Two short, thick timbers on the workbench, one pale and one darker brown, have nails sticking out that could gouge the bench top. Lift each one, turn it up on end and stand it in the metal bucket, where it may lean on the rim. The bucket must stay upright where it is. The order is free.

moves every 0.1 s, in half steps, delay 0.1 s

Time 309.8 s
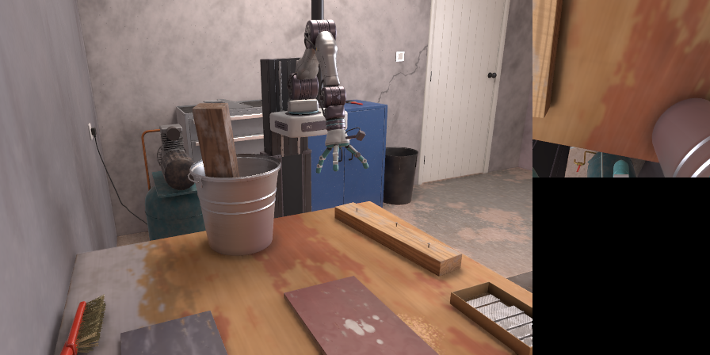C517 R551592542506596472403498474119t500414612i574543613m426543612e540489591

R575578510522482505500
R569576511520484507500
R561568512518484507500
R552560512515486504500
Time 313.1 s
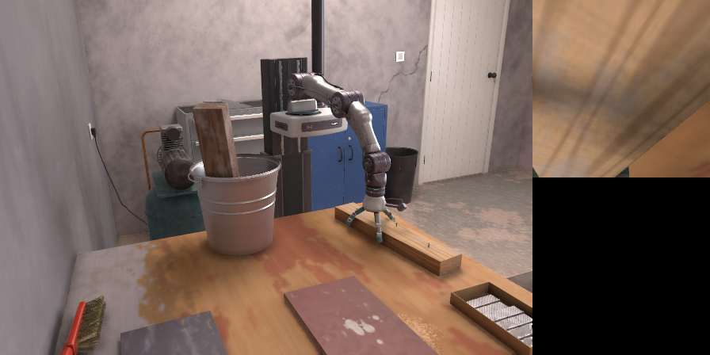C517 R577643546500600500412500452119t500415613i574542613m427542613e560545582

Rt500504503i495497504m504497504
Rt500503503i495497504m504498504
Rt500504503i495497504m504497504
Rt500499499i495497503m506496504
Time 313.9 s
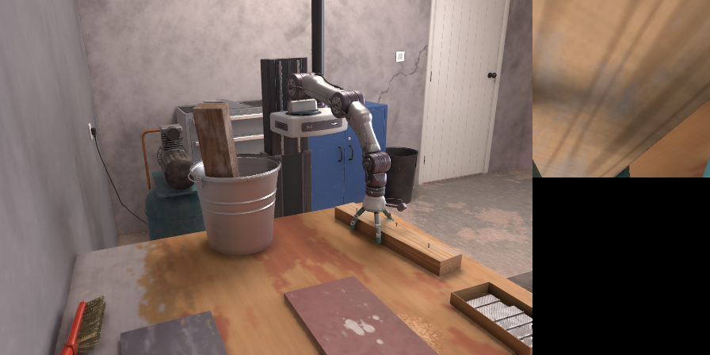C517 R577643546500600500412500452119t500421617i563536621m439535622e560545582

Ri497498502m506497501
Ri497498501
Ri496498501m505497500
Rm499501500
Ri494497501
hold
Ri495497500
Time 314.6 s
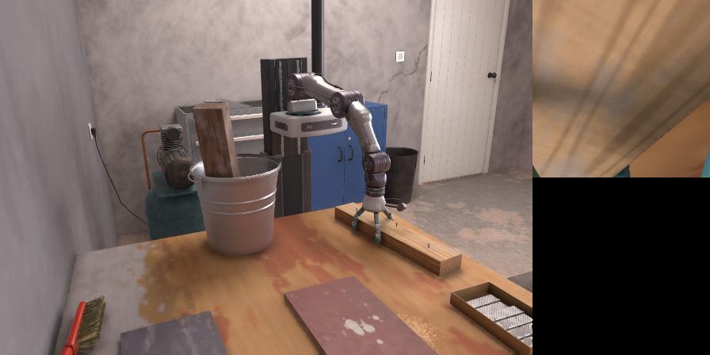C517 R577643546500600500412500453119t500420616i556533623m443533623e560545582

Ri495497500
Ri495497500
Ri495497500
Ri495497500
Ri495497500
Ri494497500
Ri494497501
Ri494496501
hold
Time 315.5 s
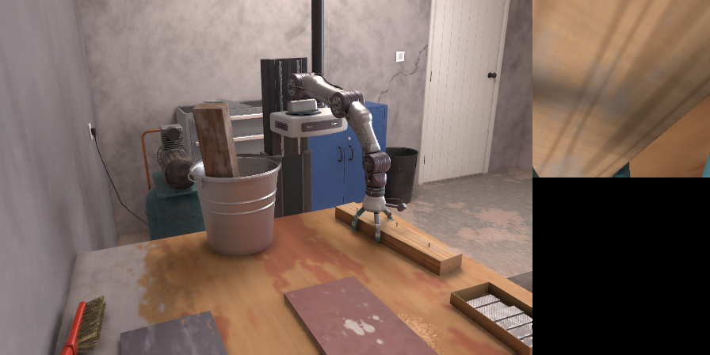C517 R577643546500600500412500453119t500420616i547527623m443533623e560545582

Ri495497500
Ri495497500
hold
Ri495497500
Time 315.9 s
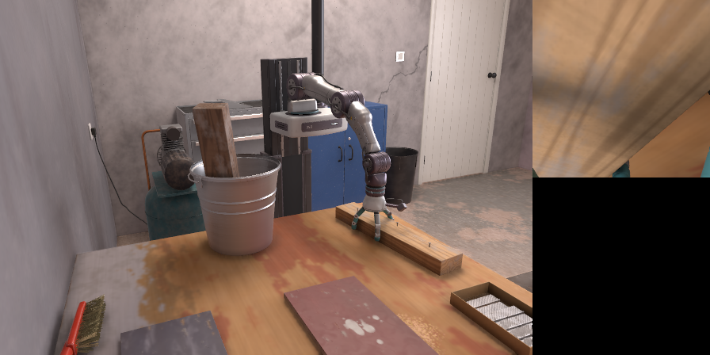C517 R577643546500600500412500453119t500419616i545526623m443533623e560545582

hold
Ri495497500
Ri494497501
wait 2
Rt500522510i491495500m510494503
Ri491495500
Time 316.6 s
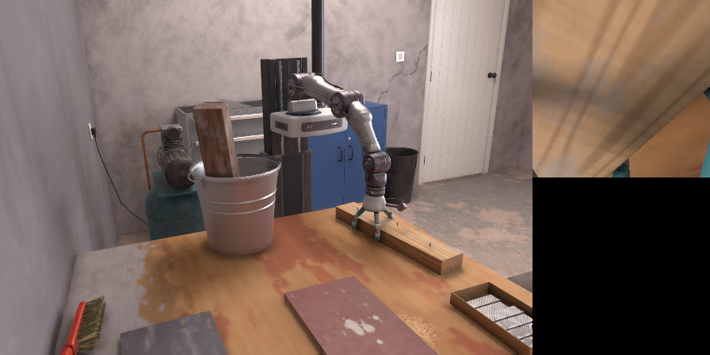C517 R577642546500600500412500453117t500418615i542524623m443533623e560545582

Rt500521509i489494500m510494503
Ri485491499m507496501
Ri482490498m507497501
Rt500518506i480489498m508497501
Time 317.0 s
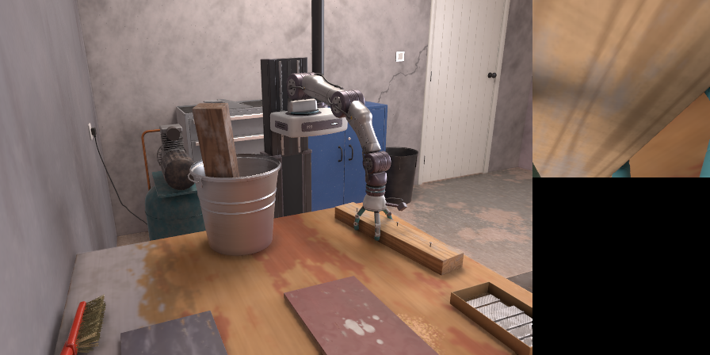C517 R577642546500600500412500453108t500425619i543525623m451528625e560545582

Rt500519507i479489498m509497502
R497498503t501520507i478488498m511496502
R496488502t501521507i477487497m513496502
R497476500498500499500t501522507i476487496m514496501
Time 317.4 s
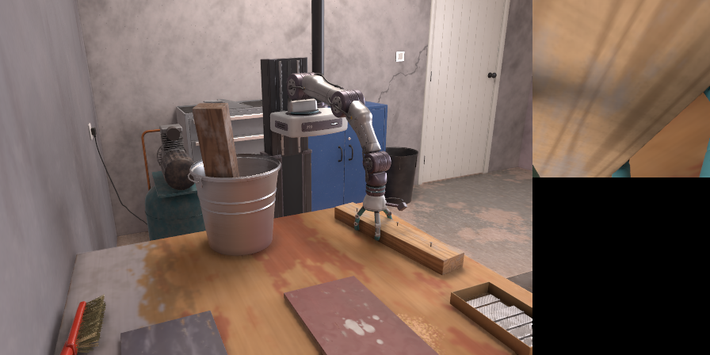C517 R578642546500600500412500453106t500425619i542524623m452528626e561544582

R497462500t501523507i477487496m514496501
R497450500497500497500t501524507i479488496m513497501
R499440502493500496500t501524506m511498500
R499432502491500495500t501525506i484490496m510499500
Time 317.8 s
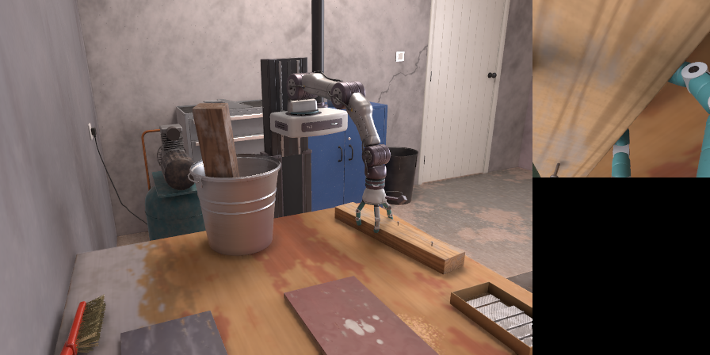C517 R577635546501600499412500453091t500427620i533519623m460523627e561536581

R500434503493498496500t500524500i484491494m516491495
R500440500493498496500t500525495i482490492m522487489
R498448499493500496500t500497498i503501504m504498498
R497470500t500497499i505503506m504498500
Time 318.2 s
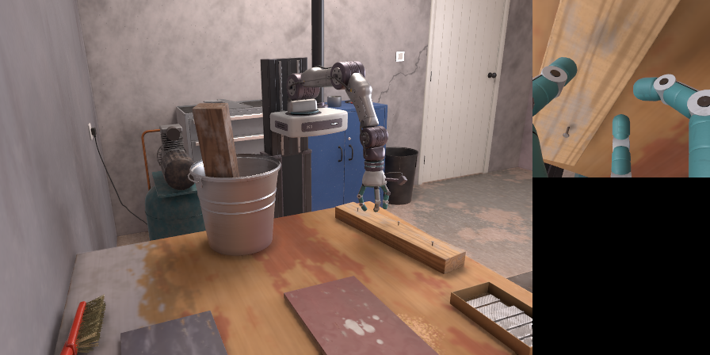C517 R577621546504600492412499453038t500462624i512507617m477513623e560520583

R496490502498500499500t500505500i506503506
Rt500505499i500500502
Rt500505500i497498501m504498500
Rt500505500i496498500m504498500
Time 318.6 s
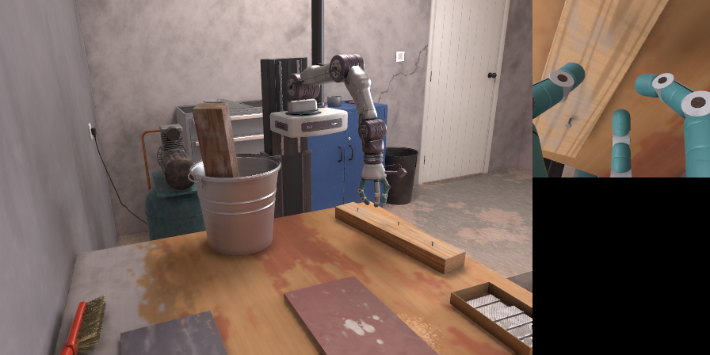C517 R577617546505599490412499453037t500465623i516509623m480511623e560516583

Rt500505500i496498500m504498500
Rt500505500i495497500m504498500
Rt500505500m504498500
Rt500505500i495497500m504498500
